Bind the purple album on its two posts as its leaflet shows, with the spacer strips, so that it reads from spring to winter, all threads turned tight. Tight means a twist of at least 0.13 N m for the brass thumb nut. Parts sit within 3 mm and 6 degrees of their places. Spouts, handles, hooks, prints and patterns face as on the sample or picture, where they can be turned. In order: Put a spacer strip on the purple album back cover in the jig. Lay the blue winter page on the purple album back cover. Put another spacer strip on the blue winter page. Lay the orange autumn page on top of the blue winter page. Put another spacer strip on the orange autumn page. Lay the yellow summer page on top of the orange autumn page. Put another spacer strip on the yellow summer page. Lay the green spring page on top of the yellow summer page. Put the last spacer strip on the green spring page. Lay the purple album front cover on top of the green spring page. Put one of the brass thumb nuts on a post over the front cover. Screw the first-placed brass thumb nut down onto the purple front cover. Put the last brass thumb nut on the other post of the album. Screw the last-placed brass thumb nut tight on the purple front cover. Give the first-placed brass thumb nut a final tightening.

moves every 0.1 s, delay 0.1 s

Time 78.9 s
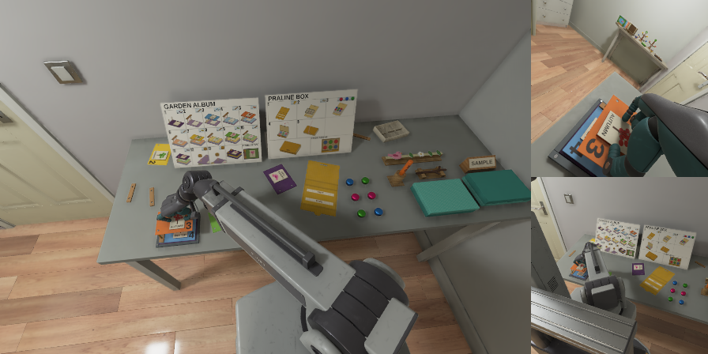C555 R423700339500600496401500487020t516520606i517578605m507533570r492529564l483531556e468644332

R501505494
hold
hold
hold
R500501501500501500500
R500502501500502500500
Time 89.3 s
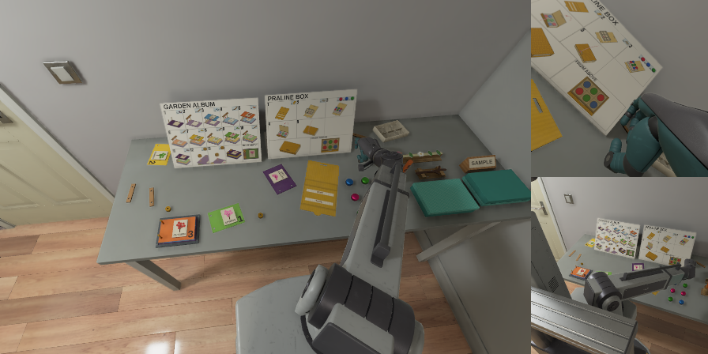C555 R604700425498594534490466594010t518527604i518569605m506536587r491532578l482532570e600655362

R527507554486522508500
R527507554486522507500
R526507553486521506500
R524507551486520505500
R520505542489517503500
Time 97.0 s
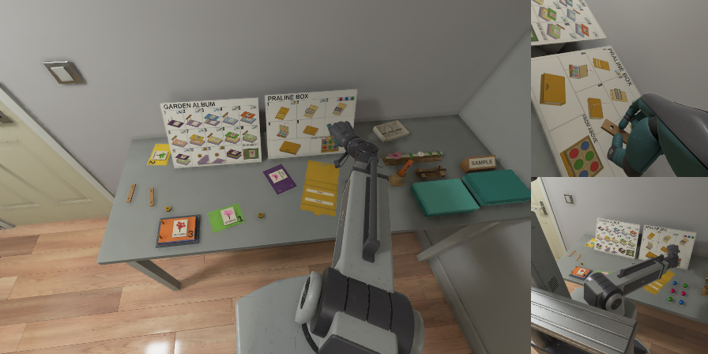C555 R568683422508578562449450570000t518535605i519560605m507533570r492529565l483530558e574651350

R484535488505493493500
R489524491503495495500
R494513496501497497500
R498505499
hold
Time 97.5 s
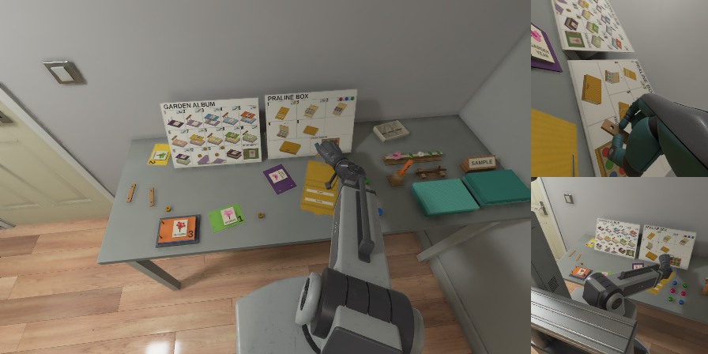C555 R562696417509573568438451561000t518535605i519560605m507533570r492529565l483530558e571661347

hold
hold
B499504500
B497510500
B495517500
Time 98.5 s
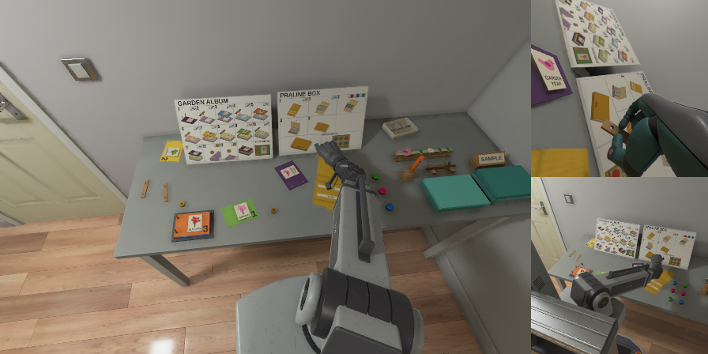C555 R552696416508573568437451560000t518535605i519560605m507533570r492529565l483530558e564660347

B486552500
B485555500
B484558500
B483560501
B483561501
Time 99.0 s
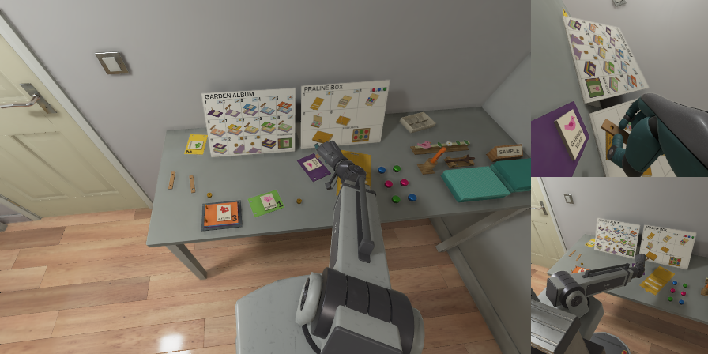C555 R553696416510573568438451562000t518535605i519560605m507533570r492529565l483530558e561660346

B483561500
B484561500
Rt499508495r500500498l501501499 B484559500
B485556500
B486553500
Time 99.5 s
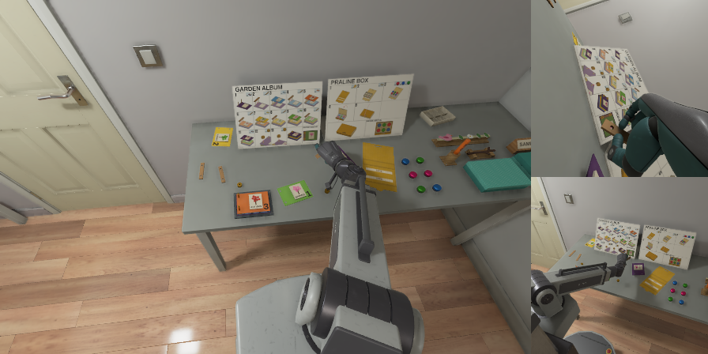C555 R554697417509573568437451561000t517535604i518560605m507533570r492529564l483531556e566662348

B487548500
B488544500
B490538500
B491532500
B493525500
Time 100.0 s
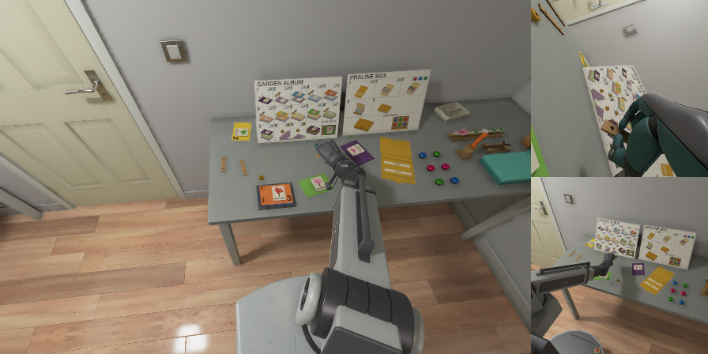C555 R555699417508573568437451560000t517535604i518560605m507533570r492529564l483531556e566664348

B495518500
B497511500
hold
hold
hold
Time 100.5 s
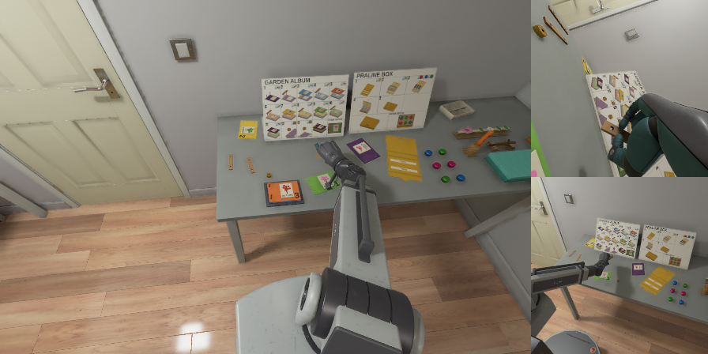C556 R559701420509573568438451561000t517535604i518560605m507533570r492529564l483531556e568666350

hold
hold
R490500494495496497500
R479500488489491494500
R469500485484486491500
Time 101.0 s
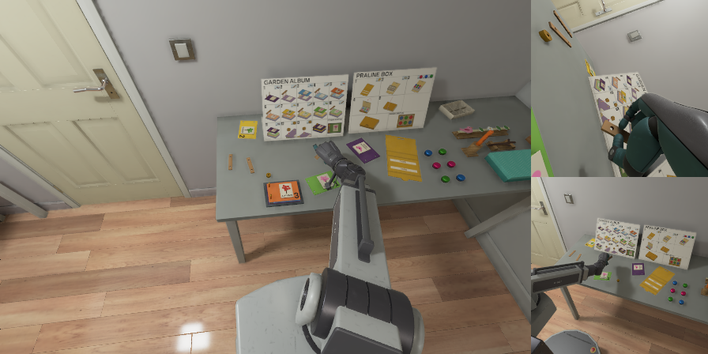C556 R555702417508577563432458561000t517535604i518560605m507533570r492529564l483531556e565662350

R463500486480483490500
R460500482479481490500
R460501478479480491500
R461501473480481493500
R462501470480481495500
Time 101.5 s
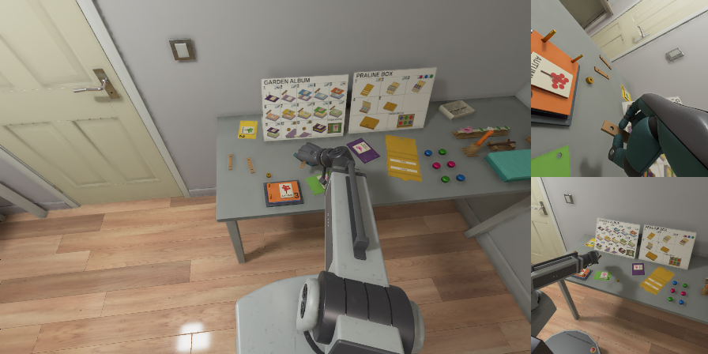C556 R533703404507594533409492541000t517535604i518560605m507533570r492529564l483531556e554650356

R463501468482482497500
R464501468483482498500
R464501467483482499500
R464502467482481500500
R464502470482481501500
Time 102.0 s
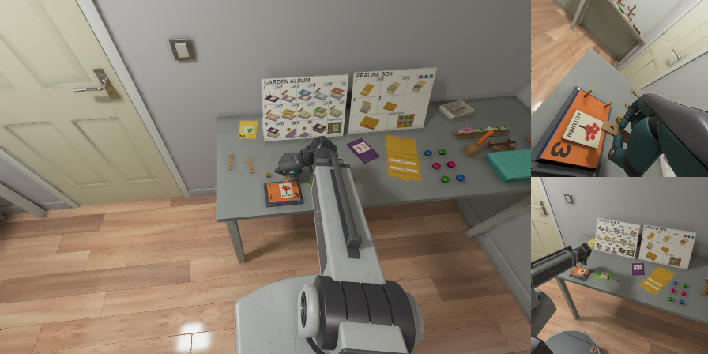C556 R515704385505600505401504510000t517535604i518560605m507533570r492529564l483531556e542646360

R465501474483482502500
R471501480486485503500
R479501486490489503500
R489501493494494502500t502507495i502492495
R496500498
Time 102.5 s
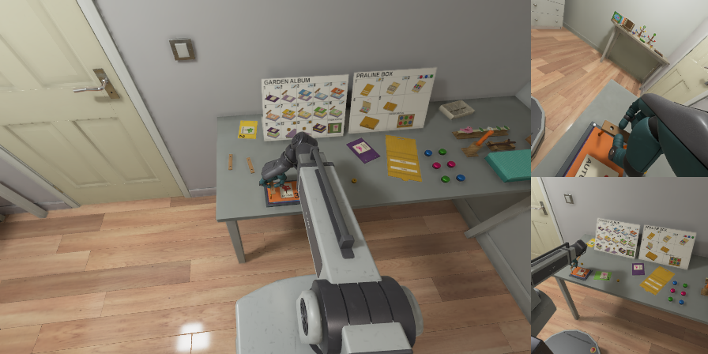C556 R504704377503599488400502490000t517535604i519560605m507533570r492529564l483531556e532648366

R499500501499499501500
hold
hold
hold
hold
R501505500499502501500
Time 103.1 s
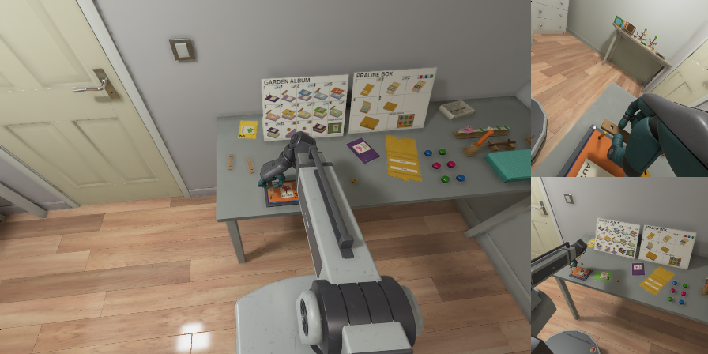C556 R503704377503599488401501490000t518535604i519560605m507533570r492529564l483531556e531648366

R501509500498503501500
R500510501498503501500
R500508501
R501505501
hold
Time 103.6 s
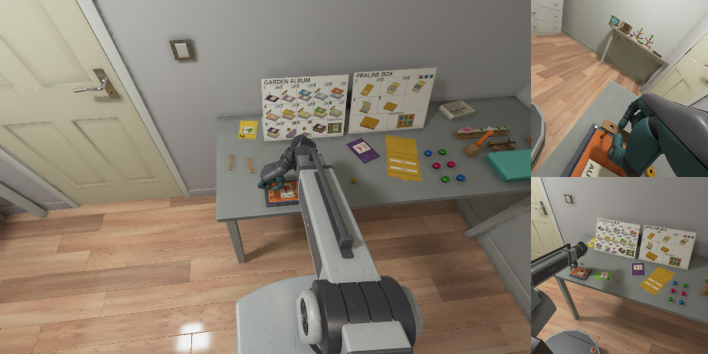C556 R503708377501599485400500493000t518535604i519560605m507533570r492529564l483531556e532652366

hold
hold
R500502500
R500504500
R500505501
R500505501
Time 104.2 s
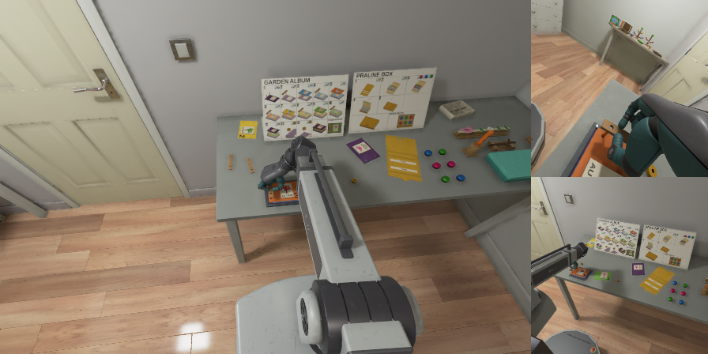C556 R503709376501599485400500493000t518535604i519560605m507533570r492529564l483531556e532653366

hold
hold
hold
hold
R501501501
R502502501499500500500
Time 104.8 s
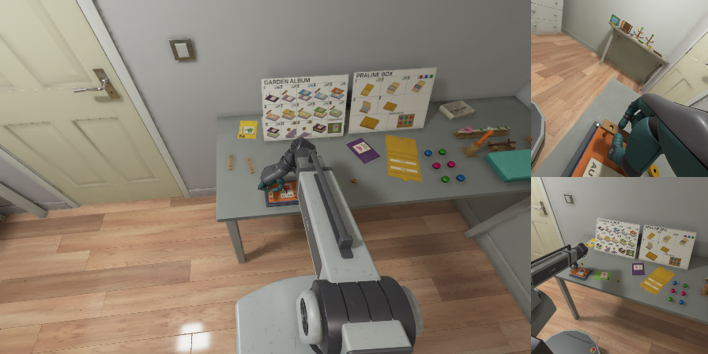C556 R503710377501599485400500493000t518535604i519560605m507533570r492529564l483531556e532653366

R502502501
R501502501
Rt500506497i501491494
R500501501
R500501501
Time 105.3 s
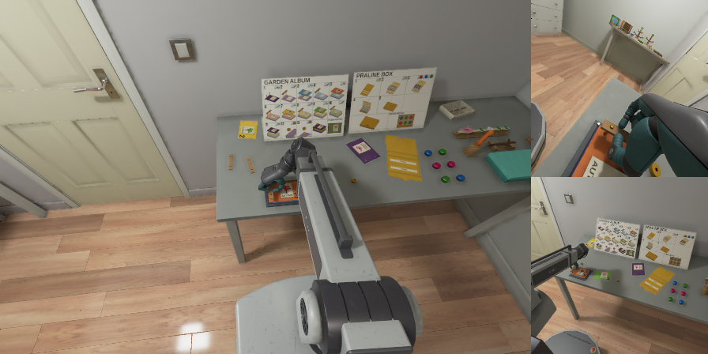C556 R503711377501599485400500493000t518535604i519560605m507533570r492529564l483531556e532654367

R500501500
R500501500
R501501500
R501501501
R501501501
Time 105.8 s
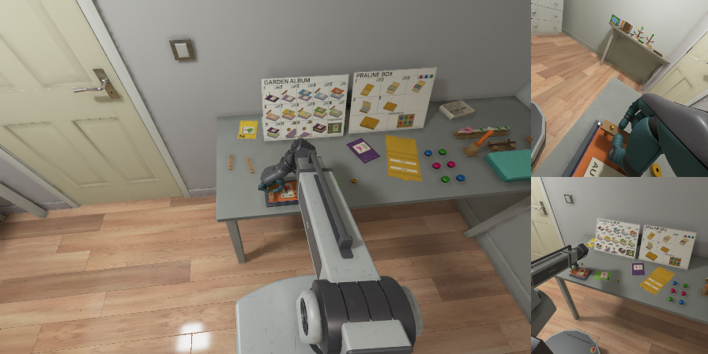C556 R503711376501599485400500493000t518534605i519560604m507533570r492529564l483531556e532655367

R500501501
R500502501
R500505501t500508495
R501508501
R501510501
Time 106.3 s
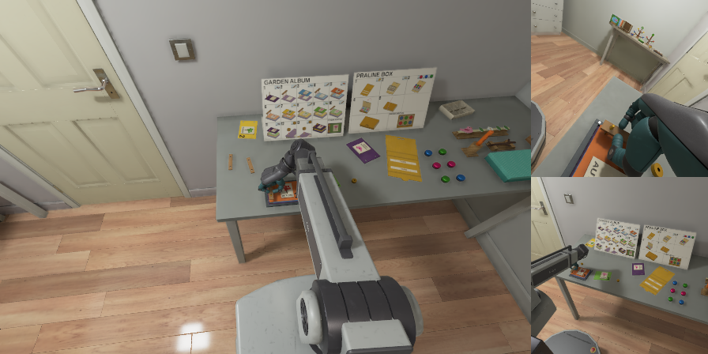C556 R503713377501599485400500493000t518534605i519560604m507533570r492529564l483531556e532656367

R501510501
R500506501
hold
hold
hold
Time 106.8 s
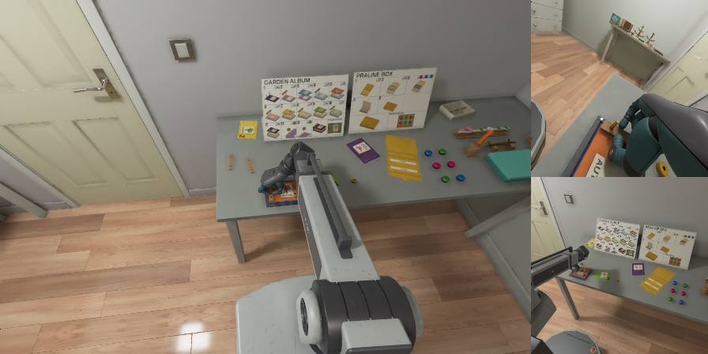C556 R503716377501599485400500493000t518534605i519560604m507533570r492529564l483531556e532659367

Rt500504498i501496498
Rt501500500i500500499r500500501l500500501
Rt500499500i500501500r500500501l500500501
Rr500500499l501500500
Rt500498500i500502501m500500501r499500500l501500500
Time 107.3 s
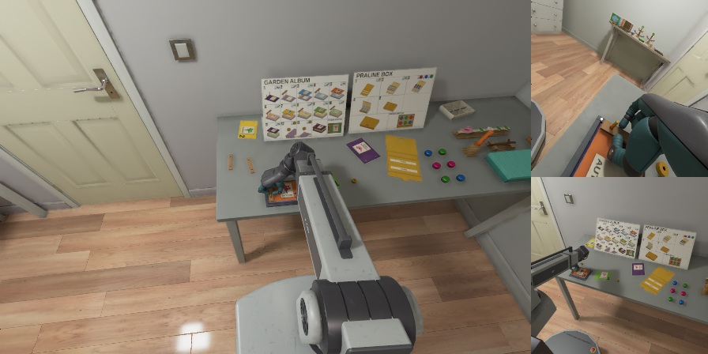C556 R503716377501599485400500493000t518534605i519560604m507533570r493529564l483531557e532658367

Rt500495500i499505501m500502505r499500506l500500502
Ri499505501m500501510r499501506l499501507
Rt500498499m500501507l500500507
Rm500501504r500502508l500501510
Rm499501506l500500506
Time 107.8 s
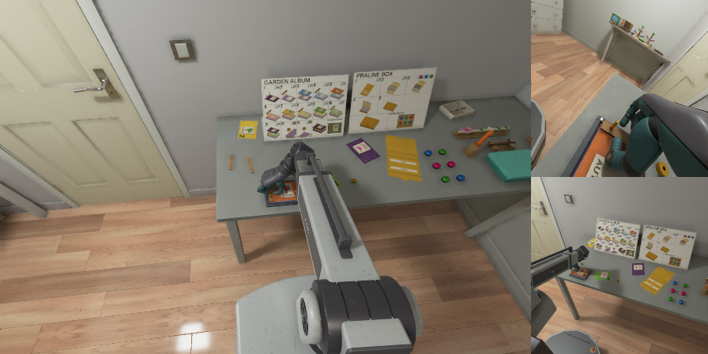C556 R503716377501599485400500493005t518529604i518566605m507534579r492530572l482531564e532658367

Rl500500505
Rm500501505r500500502l500501502
Rm500501503l500501502
Rl500501502
R501496500m500501502
R501491500
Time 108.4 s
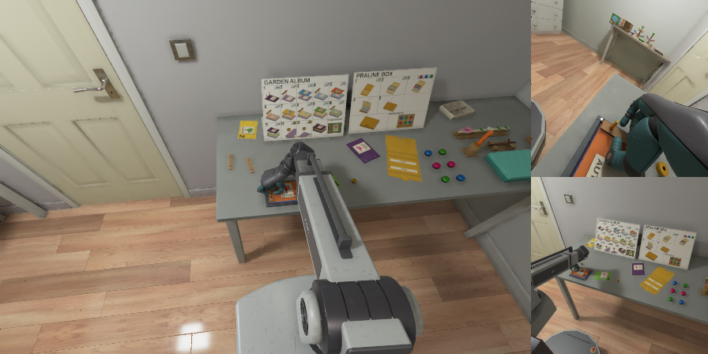C556 R503715377501599485400500493006t518530604i518566605m506535586r492531578l482532570e532658367

R500483501t500497500i500503500
R500476501t499493501i499507500
R495474506504504501500t499491502i499509500
R485476515512510503500t498490503i498510500
R477482525519515504500i499507500
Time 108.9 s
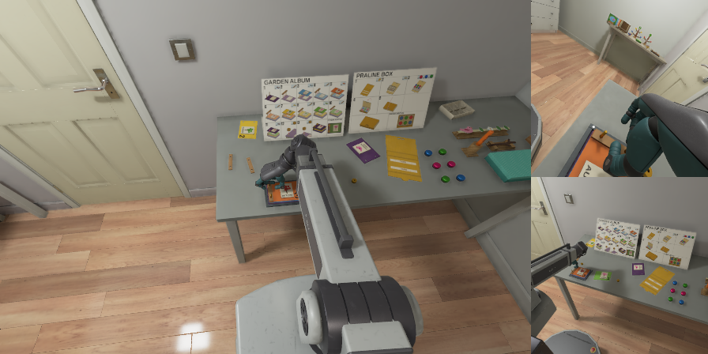C556 R501704380499600492400499499020t517520606i517575606m507536587r492531578l482532570e531648364

R473487533522518506500
R471490539522519508500
R471491542522518510500
R470492541522518512500
R468492539523519514500
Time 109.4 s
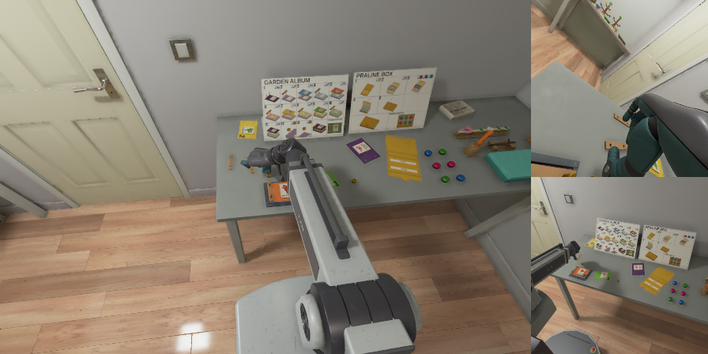C556 R485698400489595531406480527026t516517607i516579605m507536587r492531578l482532570e523649358

R469492534522520515500
R473494527518520516500
R479498526512520516500
R487504537502520513500
R493508547493519511500
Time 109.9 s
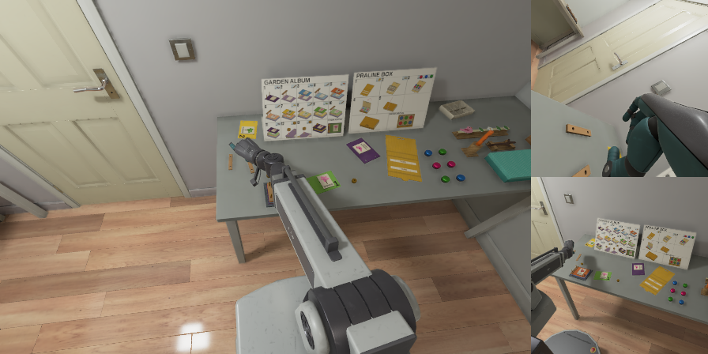C556 R473696417483581557428450549026t516517607i516579605m507536587r492531578l482532570e511659356

R497509548488517508500
R500508543487516507500
R501508540487516505500
R502507537487515504500
R503508536487515503500
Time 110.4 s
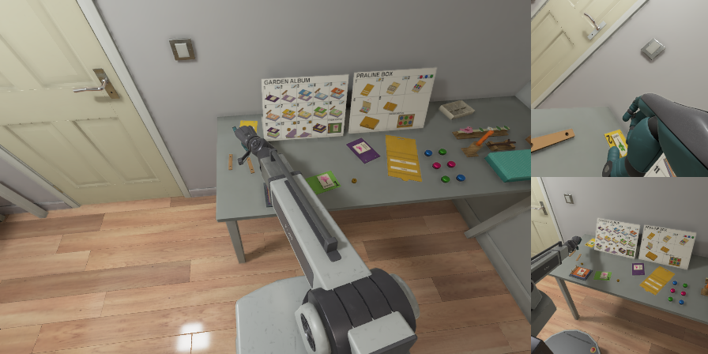C556 R472701438488590541451458577026t516517607i516579605m507536587r492531578l482532570e503659376

R504508536486515503500
R504510543484519502500
R506512551481523501500
R506513555481525499500
R506513552482524498500
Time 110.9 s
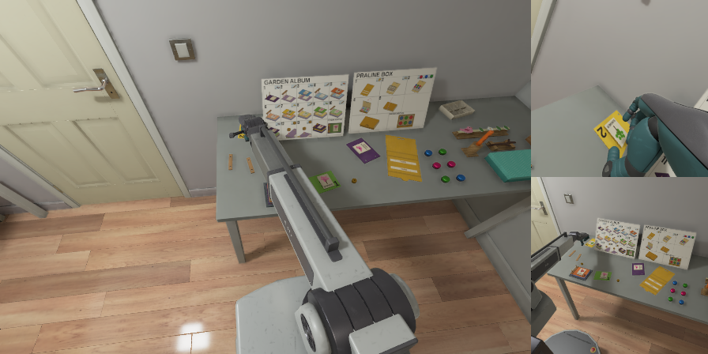C556 R474707463496599513487487598026t516517607i516579605m507536587r492531578l482532570e493656404

R504510541486519497500
R503507530490514497500
R502503516494508498500
R501502506
hold
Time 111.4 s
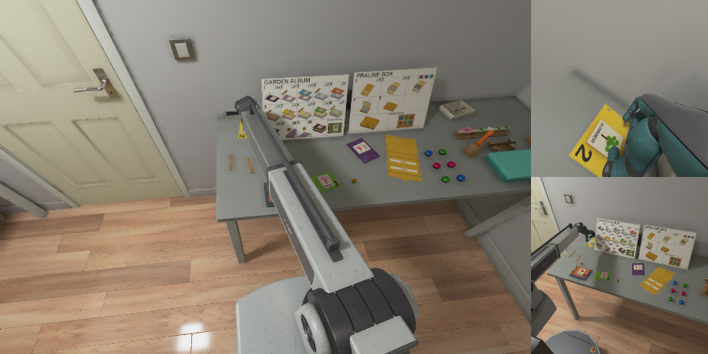C556 R476710473500600500505500600026t516517607i516579605m507536587r492531578l482532570e487654422

hold
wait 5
R502499500
hold
hold
hold
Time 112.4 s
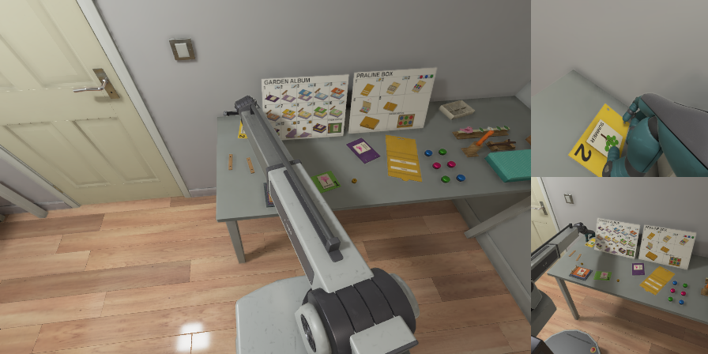C556 R476710472500600500504500600026t516517607i516579605m507536587r492531578l482532570e487654422

R501510500
R501521501500501501500
R502526501
R502523501
R501518500
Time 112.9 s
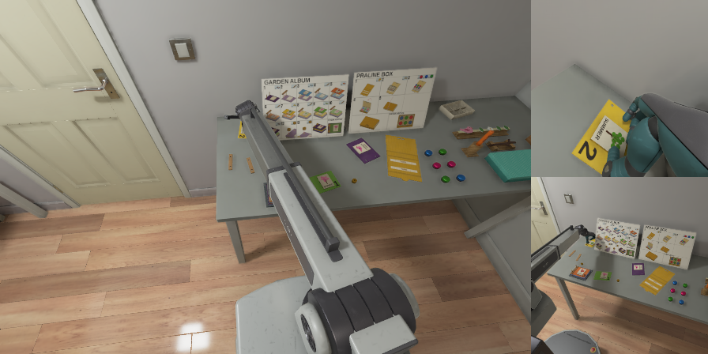C556 R476718473500600500505500600026t516517607i516579605m507536587r492531578l482532570e487662423

R500511500
R500505500
R501502500
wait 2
R501500500
R501498500t501502499
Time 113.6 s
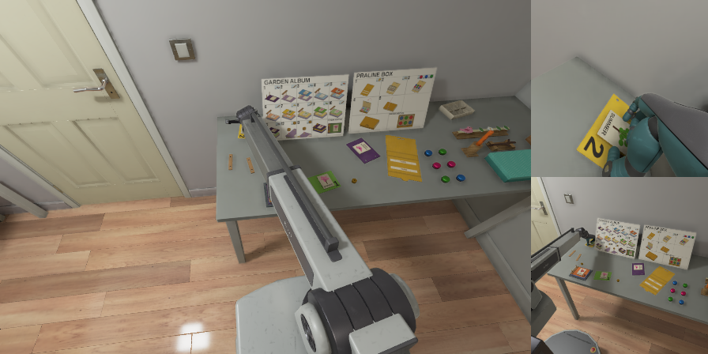C556 R476722473499600500505500600026t516517607i516579605m507536587r492531578l482532570e487665423

Rt501505498
hold
Rt501504498
Rt500501500i500497499
Rt500503500i501494499m500499497r500499497l501499498
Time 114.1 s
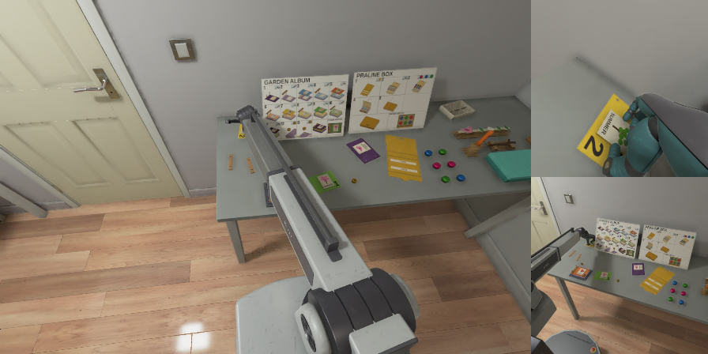C556 R476721473499600500505500600022t517521605i516580605m507536587r492531578l482532570e487664423

Rt500505499i501493498m500498496r500499496l501499496
Rm500498496r500499496l502499496
Rt500507498i501493498m500498496r500499496l502500496
Rm500498496r500499496l502500496
Rm500499496r500499496l501499496
Rm500499496r500499496l500499496
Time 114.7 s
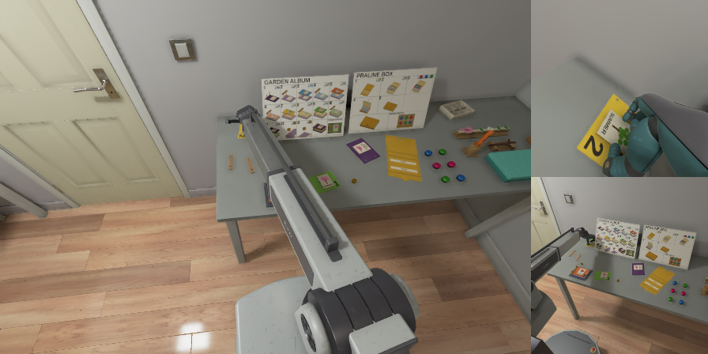C556 R476721473499600500505500600020t517521605i516578605m507533579r492529572l484531562e487664423

Rm500499496r500499496l500499496
Rm500499496r500499496
Rm500499496r500499496l500500498
R500497501
R501495501m500500497r500500497l500501499
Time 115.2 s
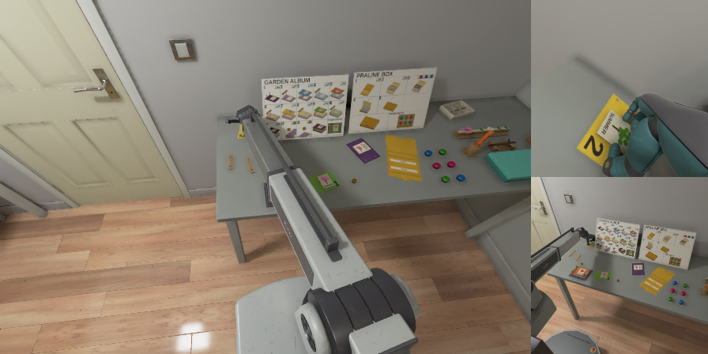C556 R476721473499600500505500600019t517521606i516578605m507531574r492528567l483530558e487664423

R501492500
R501489500
R500487500m500501498r500501498
R501487500
R501491500
